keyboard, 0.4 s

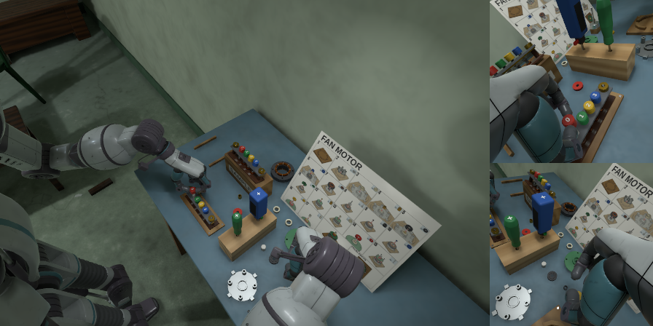R 101 798 298, -29 95 -10, 31 20 93, 8, tips 24 38 133, 26 78 136, 9 54 92. L -194 919 599, 0 98 -19, -100 0 1, 7, tips 24 -38 132, 27 -74 135, 9 -56 80. Base. Camera 999, -1 79 62, 100 2 0

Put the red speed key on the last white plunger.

L> a1 f8 x7
